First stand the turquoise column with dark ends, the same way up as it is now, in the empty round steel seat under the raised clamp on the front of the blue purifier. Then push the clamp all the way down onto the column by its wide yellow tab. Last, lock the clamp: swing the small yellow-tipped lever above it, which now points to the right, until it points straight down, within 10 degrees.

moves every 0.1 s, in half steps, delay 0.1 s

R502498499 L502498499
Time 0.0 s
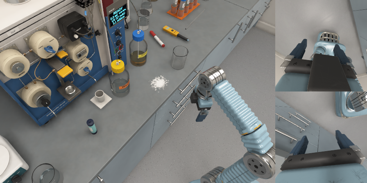C556 R564702361500600500508500400094e605672298 L510694186500600500492500600094e577676175

R502492499 L502492499
R502480499e500482500 L502480499e500482500
R502462499e500464500 L502462499e502464499
R502448499e500452500 L502448499e500452500
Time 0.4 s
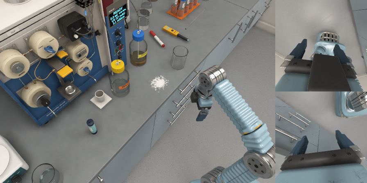C556 R564699361500600500508500400094e605671298 L509692186500600500492500600094e577676176

R502440499e498454505 L502440499e493454505
R500446500e499454503 L502444499e495456504
R502450499e499454503 L502448499e498456501
R502454499e500456500 L502454499e500456500
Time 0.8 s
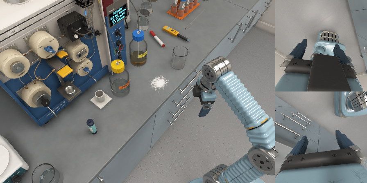C556 R564689361500600500508500400094e604662299 L510681186500600500492500600094e576666176

R502454499e500456500 L502456499e500456500
R502460499e501456497 L500462500e503456497
R502474499e502462495 L502474499e509462495
L502488499
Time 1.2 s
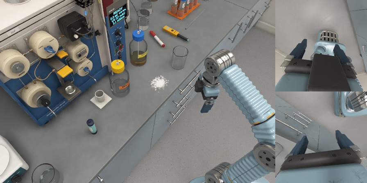C556 R564680360500600500508500400094e604653298 L509673186500600500492500600094e576657176

hold
hold
hold
hold
R496486495510490498476
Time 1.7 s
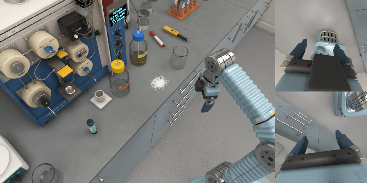C556 R564680360500600500508500400094e605650298 L509673186500600500492500600094e577655175

R488474490523478498500
R476464481535464496500
R468458478542456493500
R461456476546450492500
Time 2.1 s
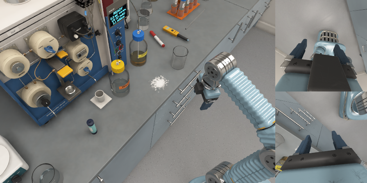C556 R561675358501598517526517405070e609651292 L509673186500600500492500600094e577655175

R459456475547450493500
R455458476547450493500e530510461
R450460476548450493500
R446464475548450493500
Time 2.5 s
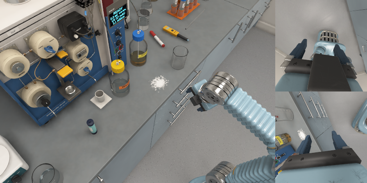C556 R553668354496590544553539425070e613652287 L510673186500600500492500600094e577655175

R443466474547450493500
R439468473547450493500
R436470472547452493500
R432474472547452493500
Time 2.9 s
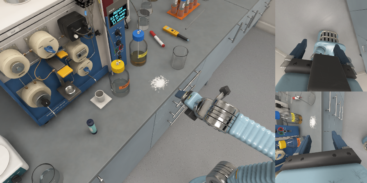C556 R540661348478568570578555470070e621655282 L510673186500600500492500600094e577655175

R427476469547450493500e526510495
R422482469547448493500
R416486469547448493500
R412492469547450495500
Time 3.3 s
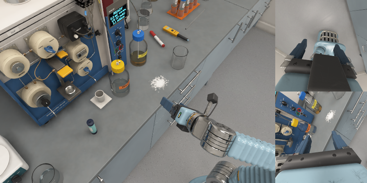C556 R524657341455545577583553517070e625657283 L509673186500600500492500600094e577655175

R405498469547450495500
R398506467548450493500
R392514467547450493500e470490498
R384524468547450493500
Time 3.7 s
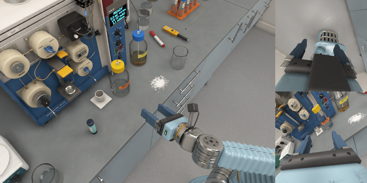C556 R507657336434526571574539555070e624656284 L509673186500600500492500600094e577655175

R383530471545452494500
R391540476536460493500e427480493
R408542481530466493500e438478563
R419536483524472495500
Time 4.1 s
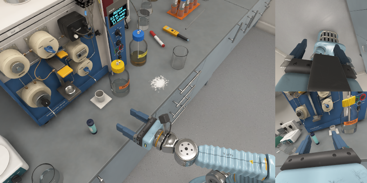C556 R482664328414510550551512585070e609652285 L509673186500600500492500600094e577655175

R433526486519476499500
R452518490513484500500
R476508498507492502500
R494500500503498501500
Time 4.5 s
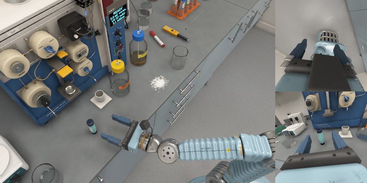C556 R469670325408506538538500592070e602650301 L509673186500600500492500600094e577655175

hold
hold
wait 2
R503496501
R503494501
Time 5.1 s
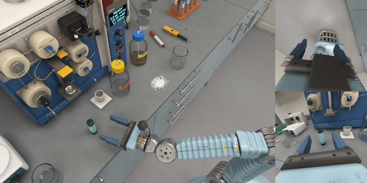C556 R469670326408506538538500592070e602650301 L509673186500600500492500600094e577655175

hold
R503494501
hold
hold
R486514503
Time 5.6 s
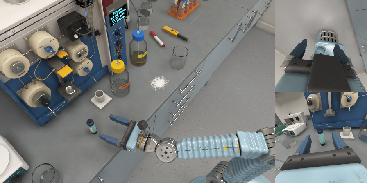C556 R469670326408506538538500592070e602650301 L509673186500600500492500600094e577655175

R467532508
R450544514
R447538518
R446526520
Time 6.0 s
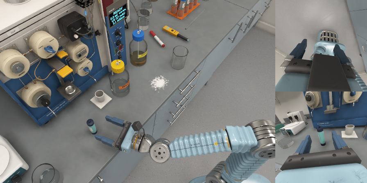C556 R463675327408506538538500592070e595651308 L509673186500600500492500600094e577655175

R446512522
R454504521
R464500513
R479498508
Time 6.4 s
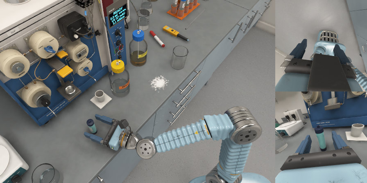C556 R452679332408506538538500592070e583654321 L509673186500600500492500600094e578654175

hold
R500498500
hold
hold
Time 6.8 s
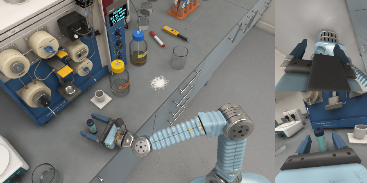C556 R449680332408506538538500592070e580656324 L510673186500600500492500600094e578654175

hold
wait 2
R503496501500500500460
R503496501500500500460
R502496499500500500460
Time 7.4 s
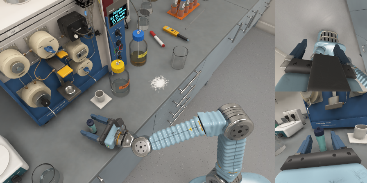C556 R449680333408506538538500592049e580656324 L509673186500600500492500600094e577655175

R502496499500500500467
hold
hold
R502484499
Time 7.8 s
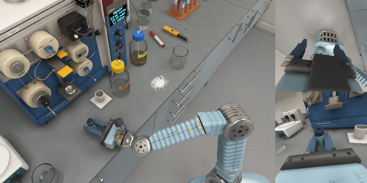C556 R449680333408506538538500592025e580656324 L509673186500600500492500600094e577655175

R502462499
R500440504
R496424512
R488416526
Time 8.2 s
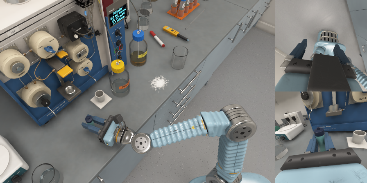C556 R449672333408506538538500592025e581655323 L509673186500600500492500600094e577655175

R480416539
R474416550
R473416553
R477416547
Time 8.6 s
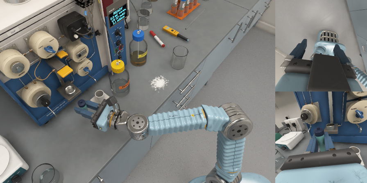C556 R443654343408507538538500592025e577657326 L509673186500600500492500600094e577655175

R480416539e461524532
R487430528
R494454519
R498472507
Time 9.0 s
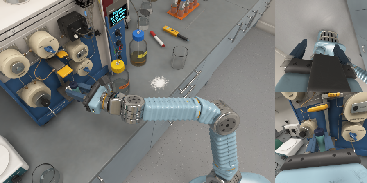C556 R440642349408507538538501592025e572660331 L509673186500600500492500600094e577655175

R500482504
R499486503
R502490499
R502492499
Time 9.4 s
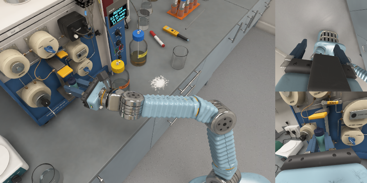C556 R440639350408506538538500592025e569661332 L509673186500600500492500600094e577655175

hold
hold
R504496499
hold
R501496502
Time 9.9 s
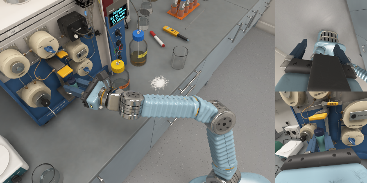C556 R440638350408506538538500592025e569661332 L509673186500600500492500600094e577655175

R486496514
R471496526
R461498534
R463496533
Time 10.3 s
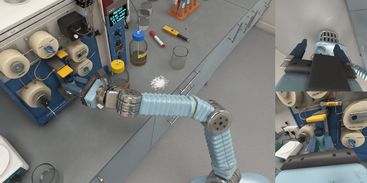C556 R436638354408507538538500592025e563665334 L509673186500600500492500600094e577655175

R473500525
R486504514
R495510504
R500516500
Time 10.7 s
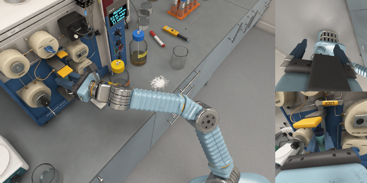C556 R430640358408506538539500592025e558668336 L509673186500600500492500600094e578655175

R504520499
R504520499
R504516499
R503508497
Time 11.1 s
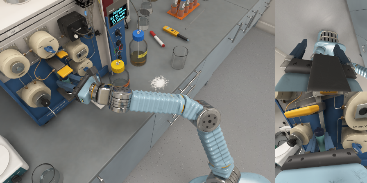C556 R430644358408506538538500592025e560667336 L509673186500600500492500600094e577655175

R504502499
hold
hold
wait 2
R502498499500500500521
